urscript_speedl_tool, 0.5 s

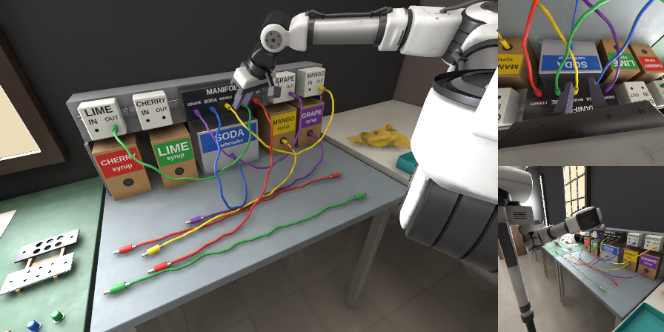R -33 205 669, -41 81 43, -72 1 -70, 28. Base. Camera 499, -3 54 84, 100 5 0

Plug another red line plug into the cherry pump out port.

speedl(in_tool([0.089, 0.260, 0.024, -0.42, 0.14, -0.64]), a=5)
rq_move(189)
set_base([0.000, 0.000, 0.000])
